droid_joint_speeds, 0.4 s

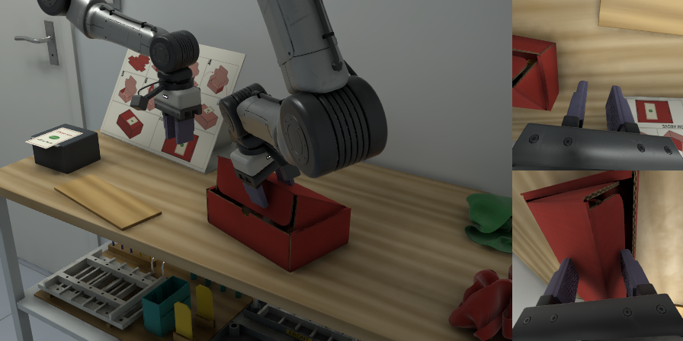R joints 14 33 -95 114 -8 -74 -16, 160 -70 974, 31 14 -94, -86 -37 -34, 59. L joints -39 31 -45 128 -9 -81 77, 34 150 1013, 0 0 -100, -39 92 0, 28. Torso joints 685. Base. Camera -171 -1025 1472, 27 87 -42, 95 -30 0

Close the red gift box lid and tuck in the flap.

[-0.06, 0.00, -0.03, -0.10, -0.16, 0.10, 0.07, 0.21, 0.00, 0.00, 0.00, 0.00, 0.00, 0.00, 0.00, 0.70, 0.000, 0.000, 0.000, 0.000]
